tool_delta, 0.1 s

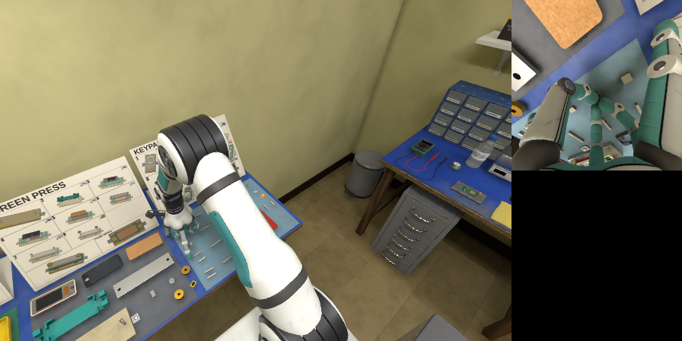R -273 834 537, 0 100 0, 78 0 63, 5, tips 0 -10 133, 106 -34 135, 7 8 133, -7 8 133, -105 -34 136. Base. Camera 849, 0 69 73, 100 0 0

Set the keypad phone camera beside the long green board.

R500500488500500500495t500504497i494502505m497498497r503497497l506502504
